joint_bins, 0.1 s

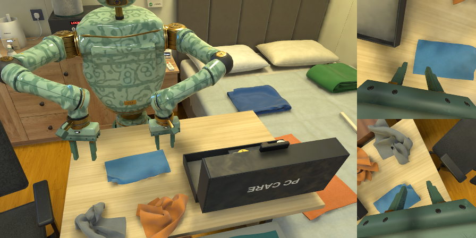R joints 106 33 -99 90 -124 97 -136, 580 -176 161, 17 -4 -98, -27 -96 0, 51. L joints 98 29 -100 97 -122 94 -138, 501 111 87, 0 0 -100, 3 -100 0, 46. Torso joints 272. Base. Camera 1301 -11 811, -79 17 -59, 21 98 0

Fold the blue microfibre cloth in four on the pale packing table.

128 128 128 128 128 128 128 118 125 126 127 127 125 125 133 107 128 128 128 128
